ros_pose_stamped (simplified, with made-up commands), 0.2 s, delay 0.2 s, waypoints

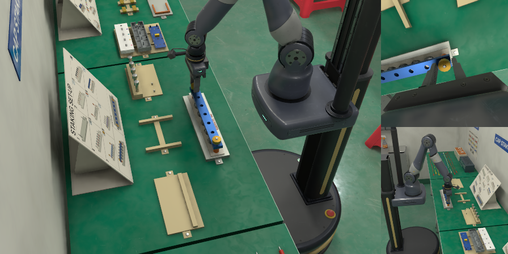R 368 -133 880, 1 -1 -100, 2 -100 1, 37. Base. Camera 698 1082 1925, -18 -68 -71, -97 25 0
pose: {position: {x: 0.3681, y: -0.1326, z: 0.8798}, orientation: {x: 1.000, y: 0.010, z: 0.007, w: 0.004}}
gripper: {position: 0.0372}
base: {forward: 0.0000, left: 0.0000, turn_left: 0.000}

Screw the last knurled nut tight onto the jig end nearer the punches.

pose: {position: {x: 0.3684, y: -0.1322, z: 0.8789}, orientation: {x: 0.913, y: 0.409, z: 0.005, w: 0.005}}
base: {forward: 0.0005, left: -0.0006, turn_left: 0.001}
